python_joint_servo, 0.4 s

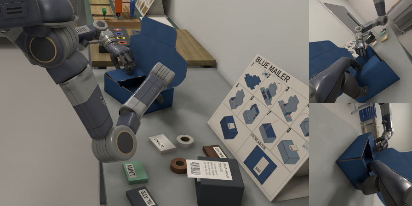R joints 52 34 -67 93 59 -59 -80, 549 -122 43, 58 1 -82, 8 99 7, 5, tips 13 41 123, 23 60 124, 6 61 124, -10 43 56, -22 42 51. L joints 25 50 -32 49 89 -92 -94, 566 109 73, 9 -47 -88, 10 88 -47, 56, tips 15 -14 124, 24 -84 125, 6 -86 125, -10 -41 66, -21 -40 60. Torso joints 552. Base. Camera -312 -978 649, 62 64 -45, 74 -67 7
right.servo_j([0.903, 0.597, -1.170, 1.619, 1.036, -1.034, -1.397])
right.gripper.move(0.005)
right.move_thumb(0.013, 0.041, 0.123)
right.move_index(0.023, 0.060, 0.124)
right.move_middle(0.006, 0.061, 0.124)
right.move_ring(-0.010, 0.043, 0.056)
right.move_little(-0.022, 0.042, 0.051)
left.servo_j([0.429, 0.868, -0.559, 0.863, 1.557, -1.604, -1.649])
left.gripper.move(0.056)
left.move_thumb(0.015, -0.014, 0.124)
left.move_index(0.024, -0.084, 0.125)
left.move_middle(0.006, -0.086, 0.125)
left.move_ring(-0.010, -0.041, 0.066)
left.move_little(-0.021, -0.040, 0.060)
torso.move(0.552)
base.move(0.000, 0.000, 0.000)

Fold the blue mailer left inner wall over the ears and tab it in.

right.servo_j([0.901, 0.598, -1.170, 1.614, 1.036, -1.034, -1.397])
right.gripper.move(0.000)
right.move_thumb(0.016, 0.052, 0.119)
right.move_index(0.023, 0.056, 0.123)
right.move_middle(0.006, 0.055, 0.122)
right.move_little(-0.021, 0.042, 0.051)
left.servo_j([0.508, 0.743, -0.655, 1.218, 1.301, -1.444, -1.611])
left.gripper.move(0.051)
left.move_thumb(0.015, -0.020, 0.124)
left.move_index(0.024, -0.083, 0.125)
left.move_middle(0.006, -0.087, 0.125)
left.move_ring(-0.010, -0.040, 0.066)
